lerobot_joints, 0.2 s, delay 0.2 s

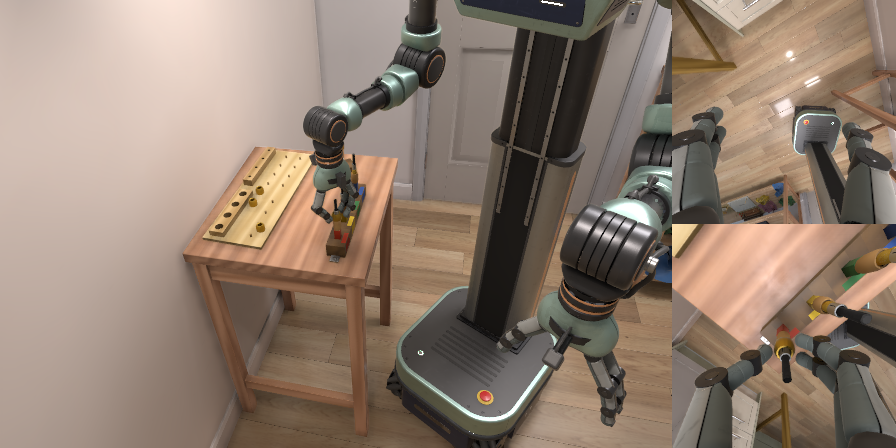R joints -11 3 102 4 -93 -169, 348 -253 113, -4 1 -100, -98 18 4, 25, tips 0 -22 145, 12 20 147, -12 21 147. L joints 22 15 86 15 -108 89, 524 335 253, 0 0 -100, 0 -100 0, 126, tips 0 75 145, 12 -74 147, -12 -74 147. Torso joints 922. Base. Camera 972 410 850, -52 -56 -65, -69 72 -6
{"right_j1.pos": -10.9, "right_j2.pos": 3.4, "right_j3.pos": 102.1, "right_j4.pos": 3.7, "right_j5.pos": -93.3, "right_j6.pos": -168.6, "right_grip.pos": 20, "right_thumb_x.pos": 0.0, "right_thumb_y.pos": -21.5, "right_thumb_z.pos": 145.3, "right_index_x.pos": 11.5, "right_index_y.pos": 20.2, "right_index_z.pos": 146.8, "right_middle_x.pos": -11.5, "right_middle_y.pos": 20.6, "right_middle_z.pos": 146.7, "left_j1.pos": 22.0, "left_j2.pos": 15.2, "left_j3.pos": 86.3, "left_j4.pos": 14.9, "left_j5.pos": -108.4, "left_j6.pos": 89.0, "left_grip.pos": 100, "left_thumb_x.pos": 0.0, "left_thumb_y.pos": 75.1, "left_thumb_z.pos": 145.4, "left_index_x.pos": 11.5, "left_index_y.pos": -74.1, "left_index_z.pos": 146.5, "left_middle_x.pos": -11.5, "left_middle_y.pos": -74.1, "left_middle_z.pos": 146.5, "t1.pos": 922.2, "forward.pos": 0.0, "left.pos": 0.0, "turn_left.pos": 0.0}

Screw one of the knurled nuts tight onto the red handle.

{"right_j1.pos": -11.0, "right_j2.pos": 3.8, "right_j3.pos": 102.0, "right_j4.pos": 4.5, "right_j5.pos": -92.7, "right_j6.pos": -163.1, "right_grip.pos": 10, "right_thumb_x.pos": 0.0, "right_thumb_y.pos": -15.0, "right_thumb_z.pos": 145.3, "right_index_x.pos": 11.5, "right_index_y.pos": 12.2, "right_index_z.pos": 146.9, "right_middle_x.pos": -11.5, "right_middle_y.pos": 13.9, "right_middle_z.pos": 146.7, "left_j1.pos": 22.1, "left_j2.pos": 15.2, "left_j3.pos": 86.2, "left_j4.pos": 14.9, "left_j5.pos": -108.4, "left_j6.pos": 89.0, "left_grip.pos": 100, "left_thumb_x.pos": 0.0, "left_thumb_y.pos": 75.2, "left_thumb_z.pos": 145.4, "left_index_x.pos": 11.5, "left_index_y.pos": -74.1, "left_index_z.pos": 146.5, "left_middle_x.pos": -11.5, "left_middle_y.pos": -74.1, "left_middle_z.pos": 146.5, "t1.pos": 922.2, "forward.pos": 0.0, "left.pos": -0.1, "turn_left.pos": 0.0}
